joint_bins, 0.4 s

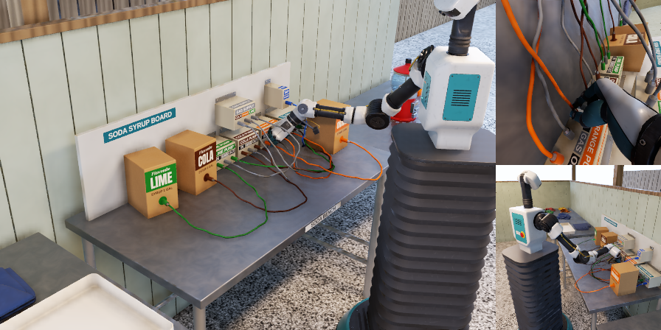R joints 24 26 66 42 -51 -89, 584 -458 60, 46 -47 -76, 56 81 -17, 0, tips 17 36 125, 19 54 126, 6 44 64, -10 41 57, -22 41 52. Torso joints 432. Base. Camera 506 1775 1053, 8 -89 -44, -100 -9 1

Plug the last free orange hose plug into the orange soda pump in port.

131 128 123 129 129 125 2 128 128 128 128 128 128 128 129 127 128 129 127 128 128 128 128 128 128 128
